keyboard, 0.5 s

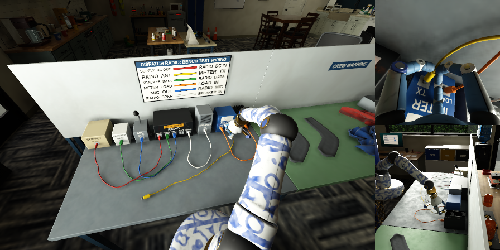R 281 703 697, -7 93 37, -98 1 -21, 4, tips 0 -15 133, 3 3 132, -9 7 132. Base. Head -10 42. Camera 721, 0 67 74, 100 0 0

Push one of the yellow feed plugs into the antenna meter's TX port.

> a1 r6 w3 x4 thumb 0 2 -2 index -2 -2 -3 middle 3 -1 -2
